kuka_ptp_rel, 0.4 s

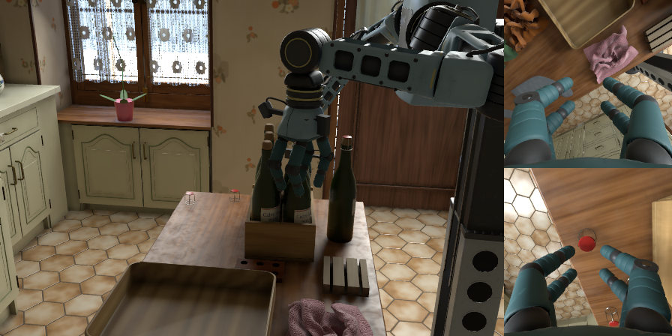R joints 52 60 -105 83 70 -41 -43, 372 -371 62, 1 0 -100, 21 98 1, 32, tips 18 -24 131, 19 24 131, -19 24 131, -19 -24 131. L joints 112 110 -109 127 -95 96 -104, 308 439 393, 0 0 -100, -52 -85 0, 38, tips 19 27 131, 19 -27 131, -19 -27 131, -19 26 131. Torso joints 871. Base. Camera 245 1291 724, 16 -93 -34, -98 -17 1

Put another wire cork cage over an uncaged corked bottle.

R: PTP_REL {A1 0.32, A2 -1.76, A3 -2.11, A4 -2.97, A5 2.06, A6 1.93, A7 5.77}
R: GRIP(32.2)
L: PTP_REL {A1 0.07, A2 -0.01, A3 0.13, A4 0.01, A5 0.10, A6 0.17, A7 0.01}
L: GRIP(38.2)
SET_torso({t1 -1.0})
